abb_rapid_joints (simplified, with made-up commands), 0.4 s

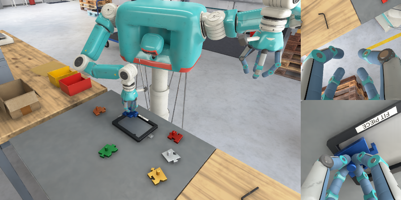R joints 43 19 -69 111 47 -101 89, 282 -48 62, 0 -1 -100, 100 0 0, 7, tips 0 -10 122, 11 0 123, 0 11 123, -10 0 123. L joints 60 101 -38 110 -69 104 -60, 349 459 416, 0 0 -100, 0 -100 0, 35, tips 0 24 123, 24 0 123, 0 -24 123, -24 0 123. Torso joints 599. Base. Camera 976 395 680, -75 -35 -57, -43 90 0
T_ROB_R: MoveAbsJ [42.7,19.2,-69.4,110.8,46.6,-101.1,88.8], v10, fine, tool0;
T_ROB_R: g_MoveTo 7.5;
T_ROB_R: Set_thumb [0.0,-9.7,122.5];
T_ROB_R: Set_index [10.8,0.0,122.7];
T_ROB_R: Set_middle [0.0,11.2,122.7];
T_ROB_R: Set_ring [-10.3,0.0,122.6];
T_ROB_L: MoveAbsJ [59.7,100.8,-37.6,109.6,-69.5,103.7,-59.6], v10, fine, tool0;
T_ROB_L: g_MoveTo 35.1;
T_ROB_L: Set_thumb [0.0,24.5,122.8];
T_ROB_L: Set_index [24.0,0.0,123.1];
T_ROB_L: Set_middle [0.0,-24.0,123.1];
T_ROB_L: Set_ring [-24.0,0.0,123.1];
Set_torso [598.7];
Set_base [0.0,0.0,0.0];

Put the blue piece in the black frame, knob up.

T_ROB_R: MoveAbsJ [41.4,18.6,-70.0,110.0,45.0,-100.6,91.1], v30, fine, tool0;
T_ROB_R: g_MoveTo 0.0;
T_ROB_R: Set_thumb [0.0,8.0,110.9];
T_ROB_R: Set_index [-16.2,0.0,103.1];
T_ROB_R: Set_middle [0.0,-16.1,102.3];
T_ROB_R: Set_ring [16.1,0.0,103.2];
T_ROB_L: MoveAbsJ [59.7,100.8,-37.7,109.7,-69.5,103.7,-59.6], v10, fine, tool0;
T_ROB_L: g_MoveTo 35.3;
T_ROB_L: Set_thumb [0.0,25.3,123.0];
T_ROB_L: Set_index [24.4,0.0,123.0];
T_ROB_L: Set_middle [0.0,-24.4,123.0];
T_ROB_L: Set_ring [-24.4,0.0,123.0];
